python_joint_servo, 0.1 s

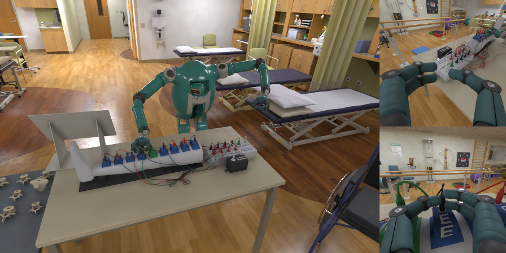R joints 45 65 -53 62 -66 -31 -122, 688 -559 172, 98 -21 5, -22 -98 5, 2, tips 0 -11 129, 12 8 130, -12 9 130. L joints 78 100 -93 109 -141 -23 -43, 522 311 252, 69 -67 -28, -70 -72 -1, 19, tips 0 19 130, 12 -17 130, -12 -17 130. Torso joints 474. Base. Camera 1744 -628 912, -83 28 -49, 31 95 2
right.servo_j([0.793, 1.138, -0.925, 1.088, -1.156, -0.544, -2.131])
right.gripper.move(0.002)
right.move_thumb(0.000, -0.011, 0.129)
right.move_index(0.012, 0.008, 0.130)
right.move_middle(-0.012, 0.009, 0.130)
left.servo_j([1.361, 1.749, -1.625, 1.909, -2.456, -0.402, -0.745])
left.gripper.move(0.019)
left.move_thumb(0.000, 0.019, 0.130)
left.move_index(0.012, -0.017, 0.130)
left.move_middle(-0.012, -0.017, 0.130)
torso.move(0.474)
base.move(0.000, 0.000, 0.000)

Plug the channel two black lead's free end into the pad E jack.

right.servo_j([0.794, 1.125, -0.933, 1.065, -1.179, -0.535, -2.105])
right.gripper.move(0.000)
right.move_thumb(0.000, 0.006, 0.116)
right.move_index(0.012, -0.006, 0.121)
right.move_middle(-0.012, -0.005, 0.122)
left.servo_j([1.371, 1.751, -1.622, 1.913, -2.462, -0.394, -0.736])
left.move_index(0.012, -0.018, 0.131)
left.move_middle(-0.012, -0.017, 0.131)
torso.move(0.473)
